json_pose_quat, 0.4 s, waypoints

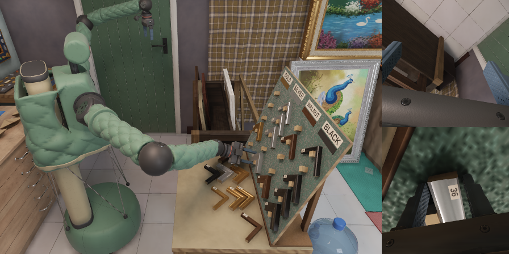R 755 -655 820, 83 -46 -31, 53 52 67, 46. L 609 376 1240, 0 0 -100, 0 100 0, 110. Base. Camera -27 -1444 1689, 40 75 -54, 88 -47 -1
{"right": {"position": [0.755, -0.655, 0.820], "rotation": [0.584, 0.485, 0.647, 0.079], "gripper": 0.046}, "left": {"position": [0.609, 0.376, 1.240], "rotation": [0.001, 0.000, -1.000, -0.001], "gripper": 0.110}, "base": [0.000, 0.000, 0.000]}

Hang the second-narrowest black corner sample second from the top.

{"right": {"position": [0.671, -0.606, 0.818], "rotation": [0.379, 0.554, 0.739, 0.052]}, "left": {"rotation": [0.001, 0.001, -1.000, 0.000]}}
